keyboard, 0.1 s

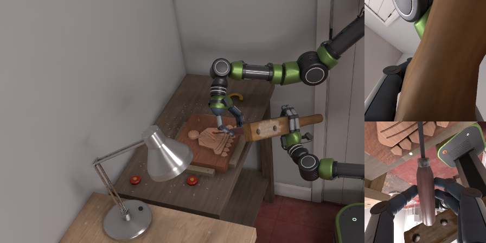R 19 1140 1317, 36 83 -43, 75 1 66, 22, tips 0 -18 144, 12 21 146, -12 20 146. L 209 1081 1334, -7 -70 71, -47 65 60, 0, tips 0 1 142, 12 -2 144, -12 -8 142. Base. Camera 1275, -10 63 77, 99 16 0

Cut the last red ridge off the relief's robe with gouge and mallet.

R> x15 L> d11 r7 s8 q5 j5
